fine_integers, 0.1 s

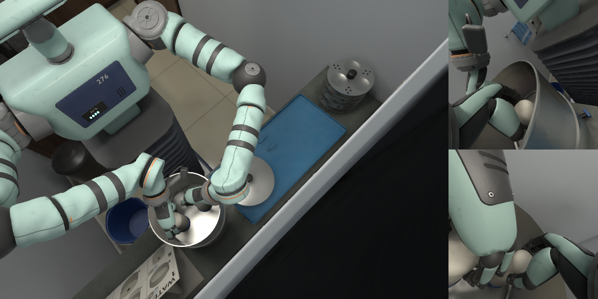R 428 -78 262, 0 0 -100, 82 -57 0, 40, tips 14 14 104, 19 66 105, 4 67 105. L 430 13 260, -1 0 -100, 57 82 -1, 40, tips 12 -12 105, 18 -65 105, 3 -64 105. Base. Camera 611 15 989, -31 20 -93, 68 73 -7
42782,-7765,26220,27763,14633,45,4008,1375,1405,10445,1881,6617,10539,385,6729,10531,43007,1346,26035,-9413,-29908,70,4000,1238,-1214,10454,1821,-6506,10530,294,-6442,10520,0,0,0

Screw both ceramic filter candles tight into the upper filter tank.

42706,-7800,26179,27570,14995,26,2608,1375,1705,10445,1881,6417,10539,385,6629,10531,42940,1320,25887,-9011,-29996,-45,2608,1238,-1514,10454,1821,-6306,10530,294,-6242,10520,-1,8,0
